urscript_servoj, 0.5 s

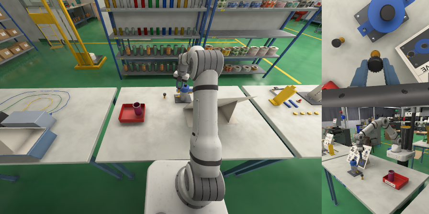R joints 0 42 76 1 63 -153, 700 -2 1059, 0 1 -100, -47 -88 -1, 28. Torso joints 575. Base. Head 0 49. Camera 2 150 1604, 66 0 -75, 0 -100 0
servoj([0.0062, 0.7264, 1.3223, 0.0118, 1.0927, -2.6672])
rq_move(191)
set_torso([0.575])
set_base([0.000, 0.000, 0.0000])
set_head([-0.0017, 0.8485])

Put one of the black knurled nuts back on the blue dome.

servoj([0.1441, 0.8146, 1.0028, 0.0052, 1.3225, -2.8350])
rq_move(253)
set_base([0.000, 0.000, -0.0005])
